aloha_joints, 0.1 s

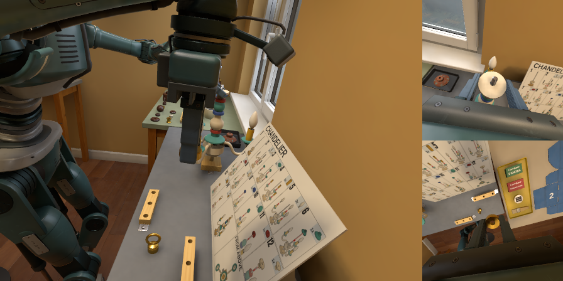R joints 107 85 -88 103 -84 109 -143, 367 -464 345, -1 0 -100, -32 -95 0, 29. L joints 76 27 -78 108 29 -76 -113, 570 24 308, 81 -20 -56, -24 -97 -1, 55. Torso joints 466. Base. Camera 307 -727 483, 29 86 -42, 96 -26 12
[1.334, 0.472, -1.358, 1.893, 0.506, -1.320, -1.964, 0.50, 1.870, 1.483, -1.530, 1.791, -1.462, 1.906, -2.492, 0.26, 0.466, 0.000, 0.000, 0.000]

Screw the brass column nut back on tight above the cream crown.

[1.333, 0.470, -1.359, 1.890, 0.509, -1.320, -1.964, 0.41, 1.870, 1.482, -1.530, 1.790, -1.462, 1.907, -2.493, 0.00, 0.465, 0.000, 0.000, 0.000]
